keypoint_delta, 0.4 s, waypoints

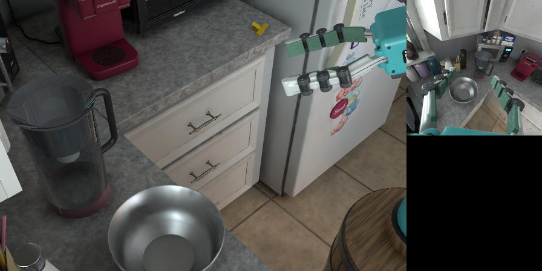R 123 386 524, -91 39 13, 18 8 98, 86. Camera 1763, 0 70 71, 100 0 0

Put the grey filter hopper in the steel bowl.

R432521531502504534524548469
